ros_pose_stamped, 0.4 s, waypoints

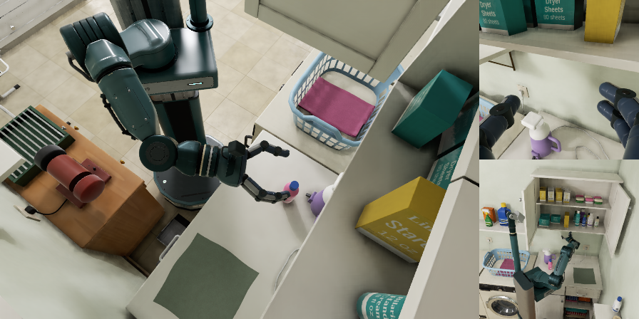R 557 254 542, 28 95 -14, 96 -28 0, 71, tips 0 -43 122, 10 42 123, -10 42 123. Camera 719 123 1011, -40 11 -91, 17 98 4
pose: {position: {x: 0.5565, y: 0.2536, z: 0.5420}, orientation: {x: -0.603, y: -0.455, z: -0.524, w: 0.392}}
gripper: {position: 0.0714}
thumb: {thumb_x: 0.0000, thumb_y: -0.0433, thumb_z: 0.1218}
index: {index_x: 0.0097, index_y: 0.0425, index_z: 0.1231}
middle: {middle_x: -0.0097, middle_y: 0.0425, middle_z: 0.1231}

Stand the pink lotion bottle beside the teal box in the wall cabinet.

pose: {position: {x: 0.5318, y: 0.2769, z: 0.3961}, orientation: {x: -0.610, y: -0.459, z: -0.515, w: 0.390}}
gripper: {position: 0.0708}
thumb: {thumb_x: 0.0000, thumb_y: -0.0435, thumb_z: 0.1218}
index: {index_x: 0.0097, index_y: 0.0427, index_z: 0.1231}
middle: {middle_x: -0.0097, middle_y: 0.0427, middle_z: 0.1231}
